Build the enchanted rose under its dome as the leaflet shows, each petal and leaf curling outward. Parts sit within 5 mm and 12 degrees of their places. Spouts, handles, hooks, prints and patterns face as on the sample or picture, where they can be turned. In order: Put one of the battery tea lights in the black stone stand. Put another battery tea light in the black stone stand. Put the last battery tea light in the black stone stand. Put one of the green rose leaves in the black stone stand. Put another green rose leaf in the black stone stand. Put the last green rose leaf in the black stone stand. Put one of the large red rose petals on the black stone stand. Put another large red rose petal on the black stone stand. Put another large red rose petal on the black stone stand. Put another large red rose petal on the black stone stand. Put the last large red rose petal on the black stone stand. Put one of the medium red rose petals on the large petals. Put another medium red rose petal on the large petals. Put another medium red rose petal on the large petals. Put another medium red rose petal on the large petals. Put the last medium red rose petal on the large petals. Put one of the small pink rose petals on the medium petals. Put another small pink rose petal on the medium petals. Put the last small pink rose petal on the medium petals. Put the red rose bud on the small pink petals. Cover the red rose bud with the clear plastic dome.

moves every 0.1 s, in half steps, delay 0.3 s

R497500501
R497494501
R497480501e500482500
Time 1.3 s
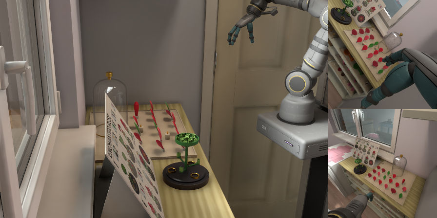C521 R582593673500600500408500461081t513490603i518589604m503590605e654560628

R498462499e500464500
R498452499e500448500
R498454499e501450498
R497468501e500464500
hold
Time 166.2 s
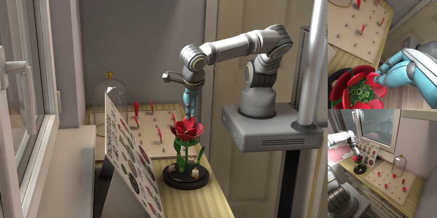C521 R521628557494597478521523595000t512534604i517544605m503545605e590572580

R499518502
hold
hold
hold
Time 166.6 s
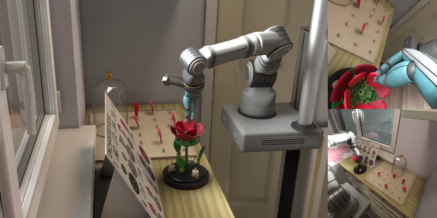C521 R521631557493597478521523595000t512534604i517544605m503545605e590573580

hold
R498502499t500505498i500497499m500498499
R500500500t500501500i500499500m500499500
R499500502t500499500i500501500m500501500
Rt500498500i500502500m500502500
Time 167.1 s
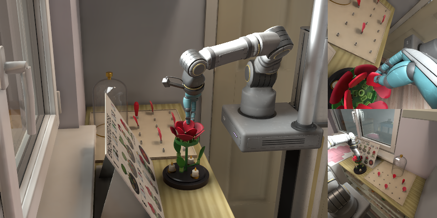C521 R521631557493597478521523595000t512534604i517544605m503545605e590573580

R498498503t500498500i500502500m500503500
R500494504t500497500i500503500m500503500
R500480507
R497464512500498500500i500502500
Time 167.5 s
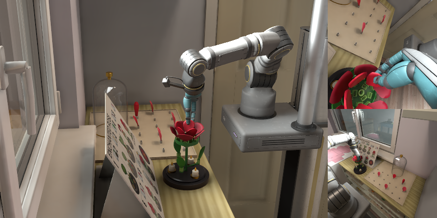C521 R522631557493597478521523595002t512532604i517546606m503546605e590573580

R482450531501488498500m500501500e497486512
R460444553504474498500t501498500i500502500m500502500
R433448579505458499500t501492500i500508500m500508500
R410458598507446500500t500487500i500513500m500513500
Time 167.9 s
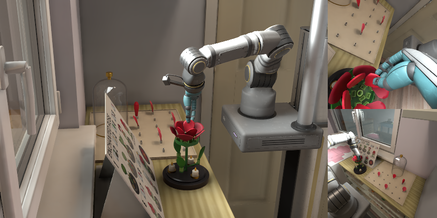C521 R522629558493597478521523595006t512530604i517549606m503549605e590571581

R397466609509438501500t500488500i500512500m500512500
R392470613511434502500
R391470615511432502500
R391470615511432504500
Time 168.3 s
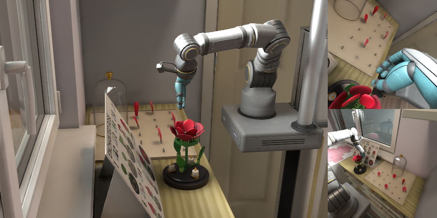C521 R513621568498598479502521598020t513523605i517556606m503556605e588568584

R391470615511432504500
R391470615510432506500
R391470615508432507500
R390470614508432507500
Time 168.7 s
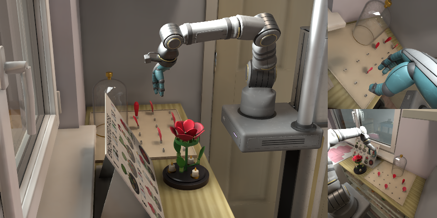C521 R494615589505599486462515591035t513516604i517563606m503563605e579563592

R391470615507434508500
R391470615507434511500
R391470615506434510500
R392472613506434510500
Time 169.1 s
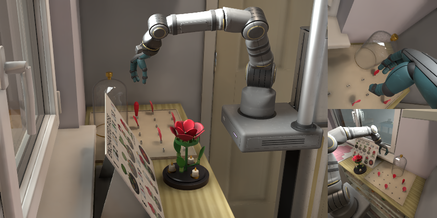C521 R479611605507599492434510574035t513516604i517563606m503563605e573560598

R401482607503438511500
R416494592501446510500
R443514562500464507500
R469528533
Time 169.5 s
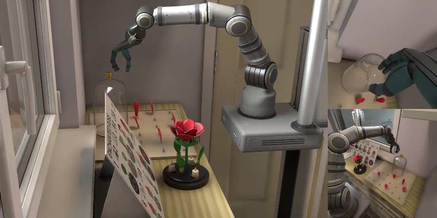C521 R461607623504600498411505545035t513516604i517563606m503563605e562560609

R487528511
R496518502499498502500
R499506502
hold
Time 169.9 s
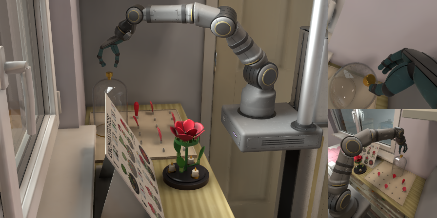C521 R450608635501600500403501522035t513516604i517563606m503563605e553563618

hold
hold
hold
R501512498
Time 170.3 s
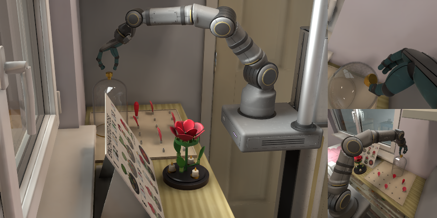C521 R450610635500600500402500522035t513516604i517563606m503563605e553563618

R501524498
R501532498
R500532500
R500524500
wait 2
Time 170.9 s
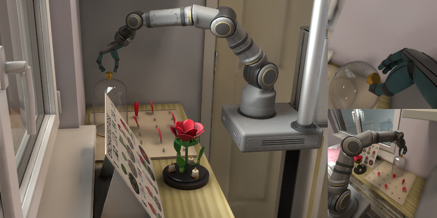C521 R450613635500600500402500522035t513516604i517563606m503563605e553563618

Rt500504500i500496500m500497500
Rt500506500i500494500m500495500
Ri500494500m500495500
Rt500505500i500494500m500495500
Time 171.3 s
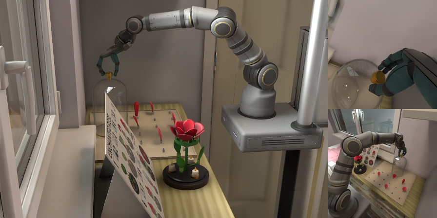C521 R450616634500600500402500522035t513516604i517563606m503563605e553563617

Rt500504500i500494500m500495500
Rt500499500i500499500m500495500
Rt500501500i500497499m500499500
Rt501511497i500492497m500498498
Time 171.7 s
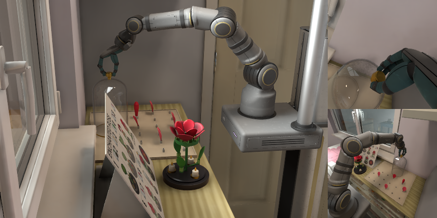C521 R450616634500600500402500522023t513521605i517557606m503557605e553564617

Rt502520494i500487496m501496498
Rt502522493i499486496m501494498
hold
R499490502t501517495i499489496m500495498
R499480502
R499470502
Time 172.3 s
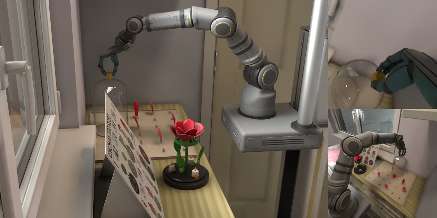C521 R450616634500600500402500522019t513523604i517554605m504556605e553563617

R501464503t502519494i500488496m500494498
R502470501t502522492i499486495
Rt503524491i499485495m501492497
hold
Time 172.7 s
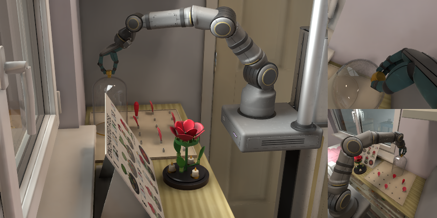C521 R450612634500600500402500522019t513523604i518554605m503555605e553563618

hold
Ri499484494m500492497
hold
R499496502
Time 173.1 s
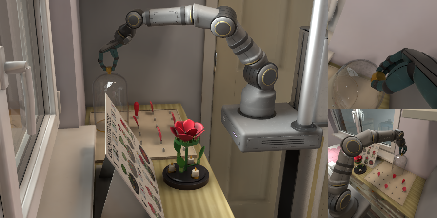C521 R450610634500600500402500522019t513524604i518554605m504556605e553563618

R500496504
R498496511
R497498517
R493498528
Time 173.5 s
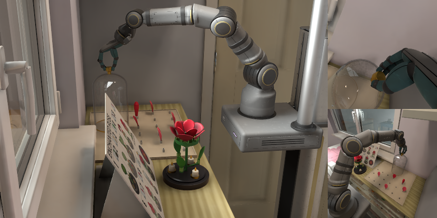C521 R450610634500600500402500522019t513524604i518554605m503556605e553563618

R489498542e485512510
R486498559501500503500
R485500574
R483502585
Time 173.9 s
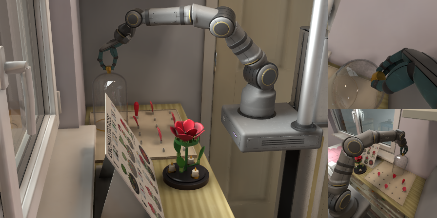C521 R449610638500600500402500522019t513524604i518554605m503556605e552564620

R482506587
R481508579
R484512567
R489512551
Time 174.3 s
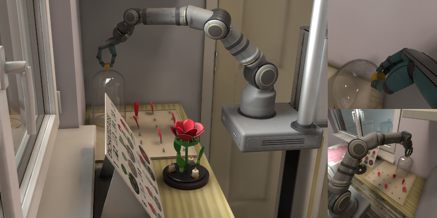C521 R446611651499600500402499522019t513524604i518554605m503556605e547567625

R493512535501500503500
R497508521
R498504511
R500504504
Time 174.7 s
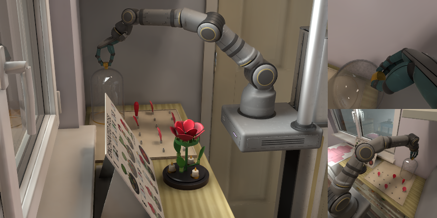C521 R444613659499600500402499522019t513524604i518554605m503556605e544570629

R499506502
R500508500
R500510500
R502508501
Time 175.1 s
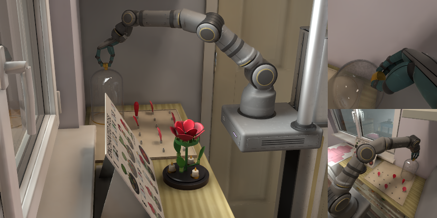C521 R443614661498600500402498522019t513524604i518554605m503556605e544570631

R502504501
hold
hold
R502506501t501517494i500488496m501494497
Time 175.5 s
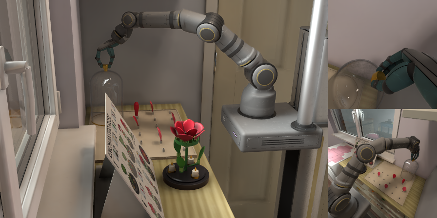C521 R443616661498600500402498522018t513524604i518554605m503556605e544570630

Rt500506499i500496499m500498499
Rt500499500i500501500m500501500
R501504503t500499500i499501500m500501500
Rt500498500i499501500m500501500
Rt500498500i499501500m500502500
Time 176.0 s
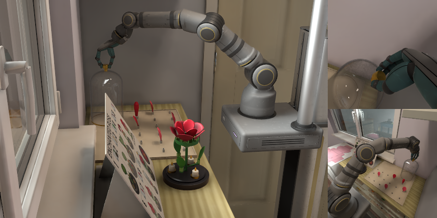C521 R443616661498600500402498522020t513523604i518555606m503557605e544570630

Rt500495500i500505500m500505500
Ri500505499
Rt500497500m500501500
hold
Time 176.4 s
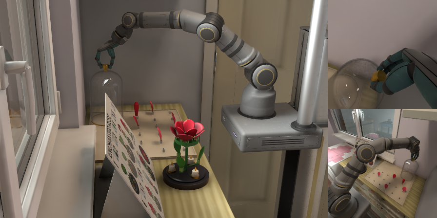C521 R443616661498600500402498522027t513520604i517559606m503560605e544570630

R500496500i500499500
R500480500
R504462498499500497500
R523444481502492489500
R547438458505482480500t500502500i500498500m500498500
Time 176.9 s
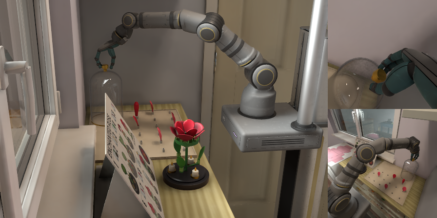C521 R443616661498600500402498522031t513517604i518562605m503561605e544570630

R578454430512468468500t500508500i500493500m500492500
R599484410514460460500t500502500i500498500m500499500
R600536408517458459500t500509498i500495499m500498499
R590580416515462462500t500502500i500497500m500496500
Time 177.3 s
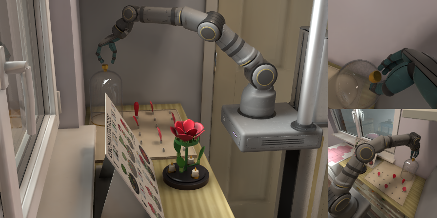C521 R446609659502600501402502519030t513518604i518561605m503561605e545569630

R572622436514468469500t500502500m500496500
R553644452511476477500t500501501i500498501m500496501
R535658467506484485500t500502500i500497500m500497500e494512471
R521660480505490491500t500500501i500499500m500499500
